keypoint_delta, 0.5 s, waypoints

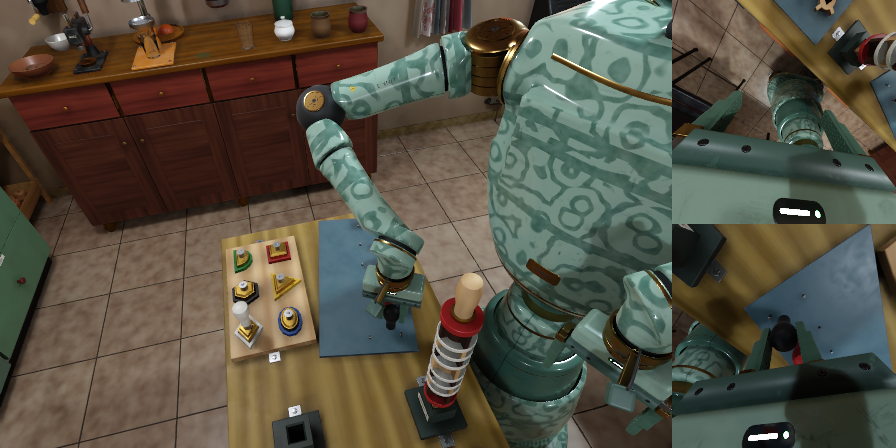R 73 731 466, 0 100 0, -96 0 28, 33. L 325 590 242, -3 100 -2, -63 0 78, 110. Base. Camera 810, -4 70 71, 100 6 0

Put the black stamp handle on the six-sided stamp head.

R408478529468500522532501480 L500500500 B500500500
